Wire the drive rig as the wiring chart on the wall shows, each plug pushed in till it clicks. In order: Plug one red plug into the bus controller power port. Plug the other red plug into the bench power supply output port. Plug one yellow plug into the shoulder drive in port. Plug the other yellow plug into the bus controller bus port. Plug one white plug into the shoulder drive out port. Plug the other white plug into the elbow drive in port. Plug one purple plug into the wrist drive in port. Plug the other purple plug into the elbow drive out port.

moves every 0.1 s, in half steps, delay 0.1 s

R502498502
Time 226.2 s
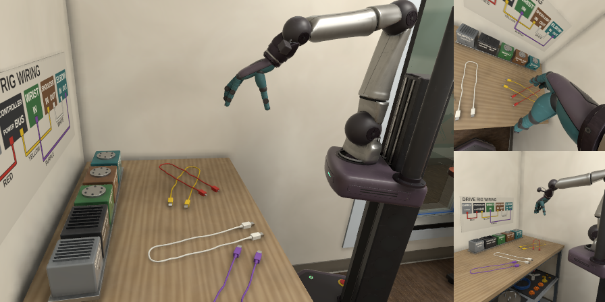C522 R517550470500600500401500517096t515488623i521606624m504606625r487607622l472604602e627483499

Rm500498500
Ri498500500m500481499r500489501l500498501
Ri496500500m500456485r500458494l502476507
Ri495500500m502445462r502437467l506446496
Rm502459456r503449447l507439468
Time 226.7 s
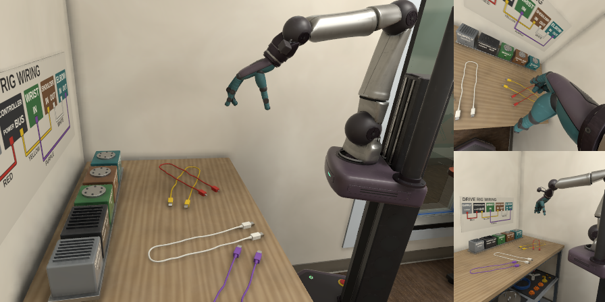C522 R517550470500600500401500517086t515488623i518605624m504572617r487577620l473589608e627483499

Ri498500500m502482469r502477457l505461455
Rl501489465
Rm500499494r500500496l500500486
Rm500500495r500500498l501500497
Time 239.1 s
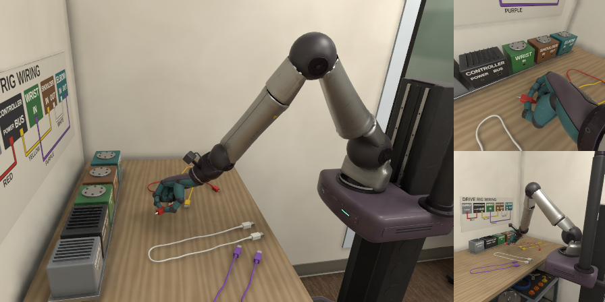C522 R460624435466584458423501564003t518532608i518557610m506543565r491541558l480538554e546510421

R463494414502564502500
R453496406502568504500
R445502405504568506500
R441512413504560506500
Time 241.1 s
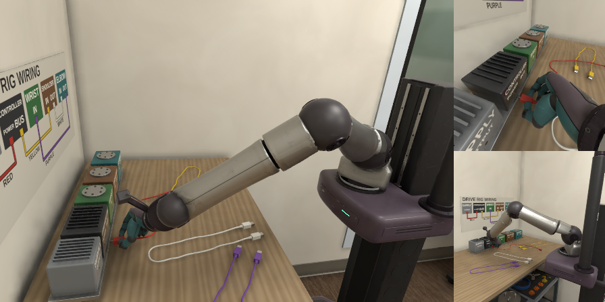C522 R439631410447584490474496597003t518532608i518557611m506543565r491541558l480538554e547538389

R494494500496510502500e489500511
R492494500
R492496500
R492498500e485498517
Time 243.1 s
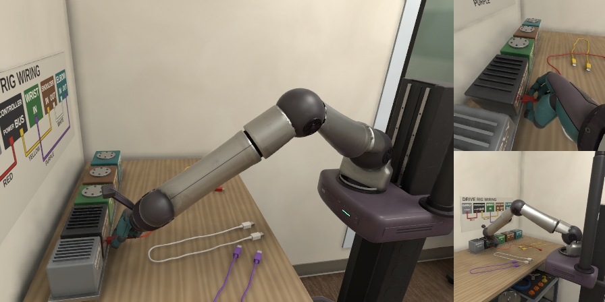C522 R434630409446583491489503599002t514534607i518559611m506543565r491541558l480538554e538537401

R492498496
R492498496
R490498495
hold
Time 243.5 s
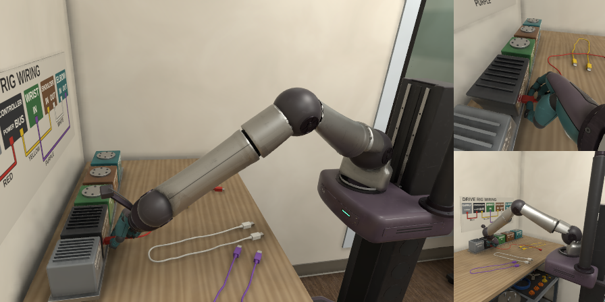C522 R433630409446583492489503599002t514534607i518559611m506543565r491541558l480538554e537537402

hold
hold
R498498500t504516490i505477485l499500500
R504498504t502506497i502491496l499500500
Rt500499500i500501500l501500500
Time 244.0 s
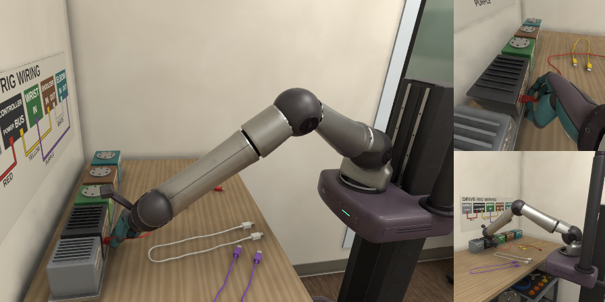C522 R433630409445583491489503599002t514534607i518559611m506543565r491541557l479538554e537537402

R504496504t500497500i500503500l501500500
R508486504t499495500i499506500
R516474505t500490500i498512497m500500504r500499504l500501503
R527456509500498500500t502492501i499508497m500500506
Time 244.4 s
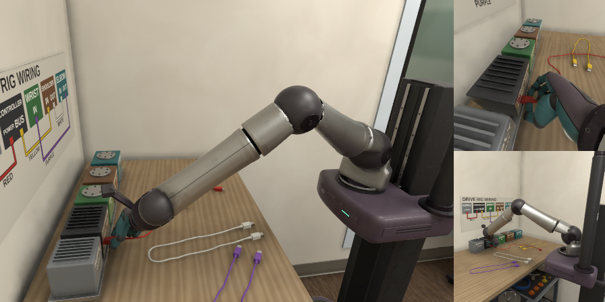C522 R434629409445583491488503599012t514528607i517566611m506543565r491540558l479538555e538534402

R535446516500492500500t503498500i500503498m500500506r500500507l500500502
R542446534500478500500t503502499m500500505l500500502
R547454552500460500500i500498499m500500504
R552468569502444500500r499500502e551424517
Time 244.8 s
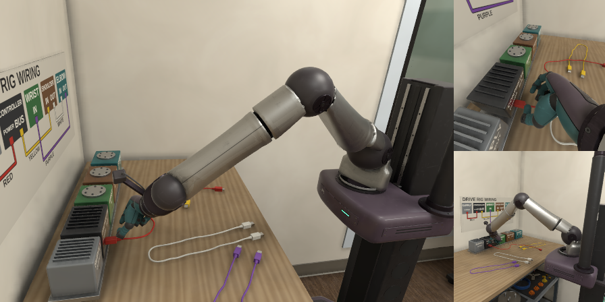C522 R439622412446583487481503598016t517525607i517569609m506543572r491540565l479538558e542526404

R552482577502432500500l500501501e548446499
R554496579500428498500e544488460
R552502577500430498500l500501501e528530432
R554504575500430496500
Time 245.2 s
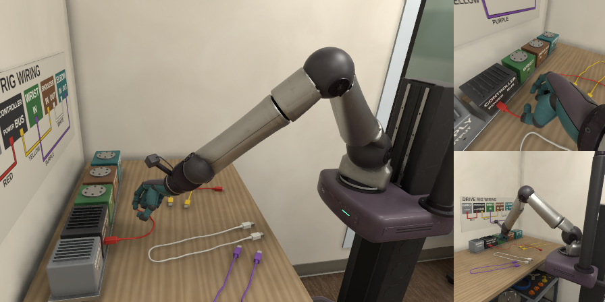C522 R449619425456584467442502582014t517526606i517568608m506543574r490540566l478539559e551518401

R548496577500426500500
R546490580498422502500
R547492584498422502500
R549496583498422502500
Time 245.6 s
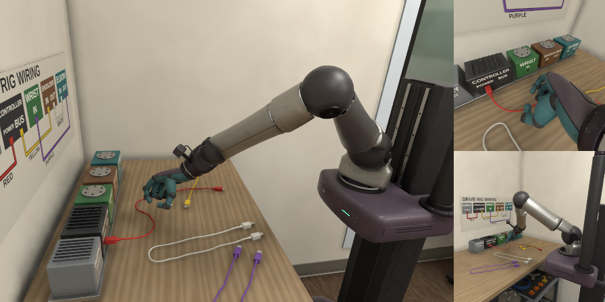C522 R456619436472584454417502556015t517526606i517568608m506543574r490540566l478539559e549525397

R549498583498422502500
R548500581498420502500e420528609
R549500583498420502500e424536612
R551500583498420500500e432540614
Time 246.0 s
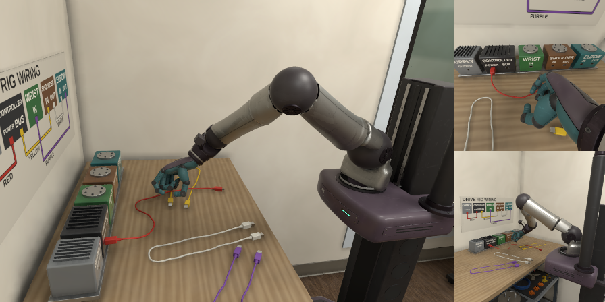C522 R464619449493584446401501514015t517526606i517568608m506543574r490540566l478539559e536528411

R551500583498420500500e440542615
R550500581498420500500e448546613
R548500581498422500500e456548609
R548500579498422500500e466544606
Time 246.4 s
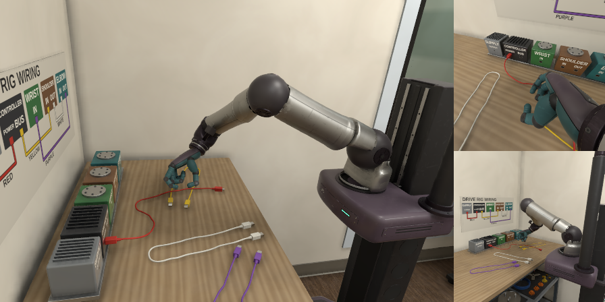C522 R473619462517584449405501470015t517526606i517568608m506543574r490540566l478539559e526534429

R550500579498422500500e478528615
R550500579498422500500e491514621
R550500579498422500500e503502622
R550498579500422500500e508502616
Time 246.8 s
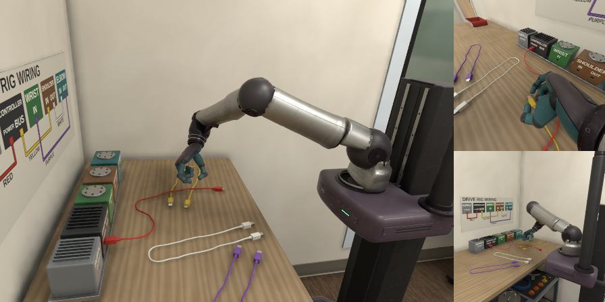C522 R483620477540584463431501428015t517526606i517568608m506543574r490540566l478539559e522539452

R550498577500422502500e512504608
R548500577500422502500e515508597
R548504577500422500500e515516585
R542518570500430500500e510526572
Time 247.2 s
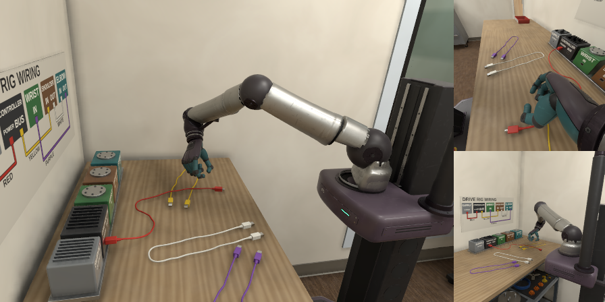C522 R491620489551584480464500407015t517526606i517568608m506543574r490540566l478539559e523540465

R531536558500440500500e501542548
R516548537500458500500
R503554518
R498542504
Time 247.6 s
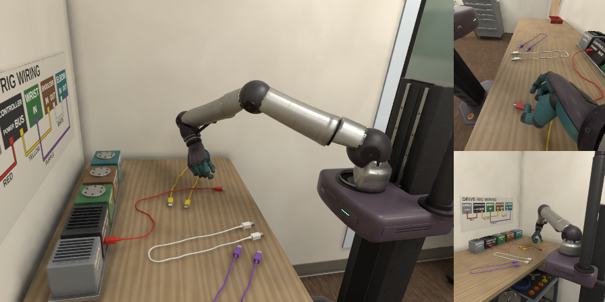C522 R495627499554584498496500400015t517526606i517568608m506543574r490540566l478539559e524547475

R498524500
hold
hold
hold
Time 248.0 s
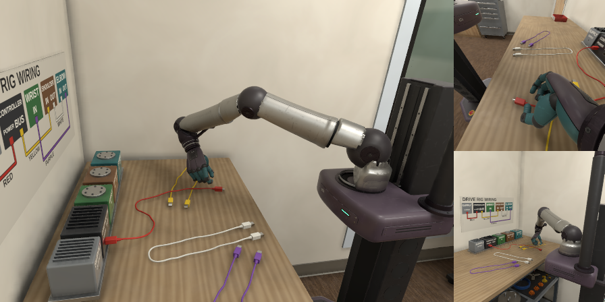C522 R495630499554584499497500400015t517526606i517568608m506543574r490540566l478539559e523550476

hold
hold
hold
R504500496
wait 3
R514514499500500502500
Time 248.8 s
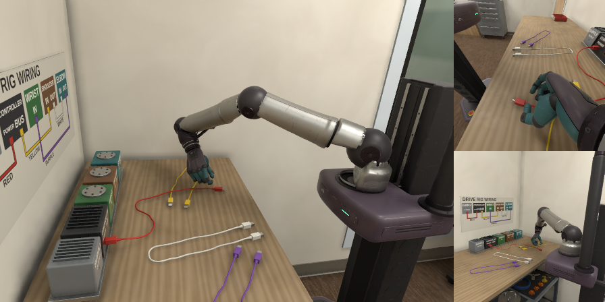C522 R495630499554584499497500400015t517526606i517568608m506543574r490540566l478539559e523550476

R524530499
R530540498
R526538497
R520532497
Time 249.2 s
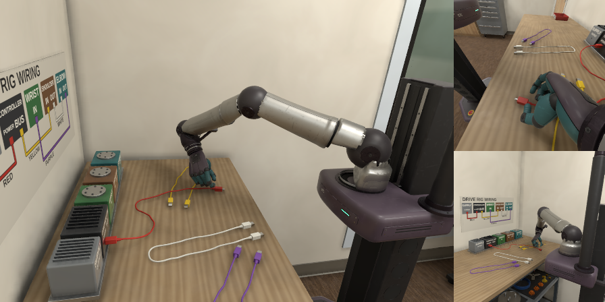C522 R497634499554584499497500400015t517526606i517568608m506543574r490540566l478539559e523550475

R514524497
R510514499
hold
hold
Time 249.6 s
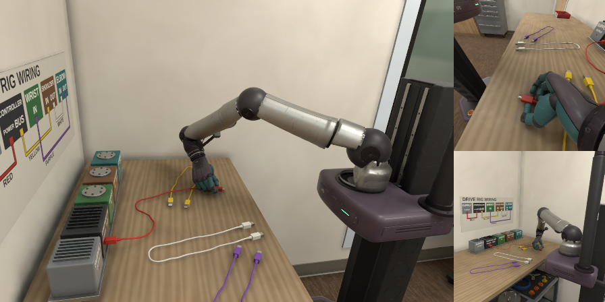C522 R500639498554584498497500400015t517526606i517568608m506543574r490540566l478539559e523551475

hold
Rt501505500i501495500
hold
Rt500504500i500495500
Rt500502500i500495500
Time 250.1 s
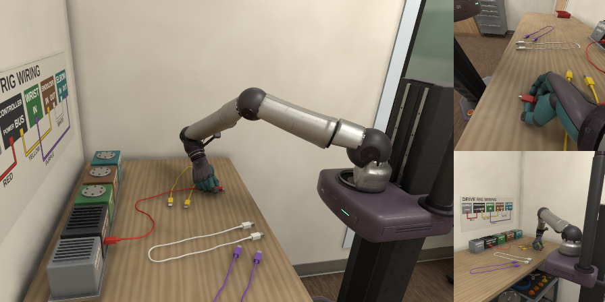C522 R500639499554584499497500400009t518529606i518564608m506543574r490540566l478539559e523551475

Ri501495500
Rt500502500i501495500
Rt500501500i500499500
Rt501507496i501492495m500500499r500500499l501500499
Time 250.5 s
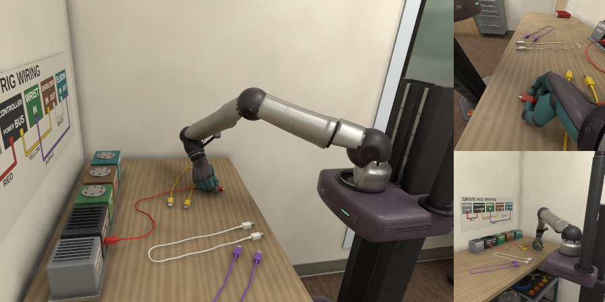C522 R500639498554584499497500400005t518531606i518560608m506543574r490540566l478539559e523551475

Rt502516491i503484489m500500497r500500497l501500497
Rt503523486i505477484
Rm500500497r500500497l501500497
Rt502523486m500500497r500500497l501500498
